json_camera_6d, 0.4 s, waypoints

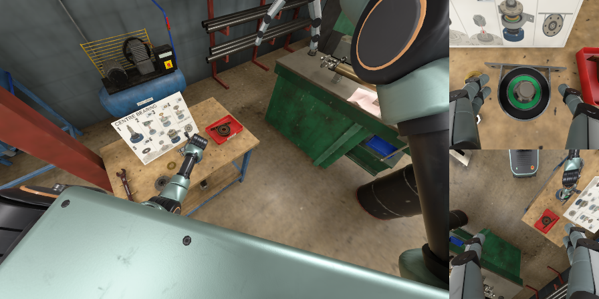R 167 -298 409, 0 54 84, -97 -20 13, 126, tips 0 -75 146, 12 74 147, -12 74 147. L -200 -12 894, -34 7 94, 80 -50 33, 114, tips 0 66 146, 12 -65 147, -12 -64 147. Base. Camera 857, 0 -54 -84
{"right": {"position": [0.167, -0.298, 0.409], "rotation": [-0.244, 0.814, -0.527, -0.970, -0.204, 0.134], "gripper": 0.126, "thumb": [0.000, -0.075, 0.146], "index": [0.012, 0.074, 0.147], "middle": [-0.012, 0.074, 0.147]}, "left": {"position": [-0.200, -0.012, 0.894], "rotation": [-0.493, -0.862, -0.116, 0.801, -0.502, 0.327], "gripper": 0.114, "thumb": [0.000, 0.066, 0.146], "index": [0.012, -0.065, 0.147], "middle": [-0.012, -0.064, 0.147]}, "base": [0.000, 0.000, 0.000]}

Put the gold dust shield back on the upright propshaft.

{"right": {"position": [0.167, -0.299, 0.409], "rotation": [-0.244, 0.813, -0.528, -0.970, -0.204, 0.134], "gripper": 0.126, "thumb": [0.000, -0.075, 0.146], "index": [0.012, 0.074, 0.147], "middle": [-0.012, 0.074, 0.147]}, "left": {"position": [-0.201, -0.020, 0.882], "rotation": [-0.493, -0.862, -0.116, 0.800, -0.502, 0.329], "gripper": 0.114, "thumb": [0.000, 0.066, 0.146], "index": [0.012, -0.065, 0.146], "middle": [-0.012, -0.065, 0.147]}, "base": [0.000, 0.000, 0.000]}
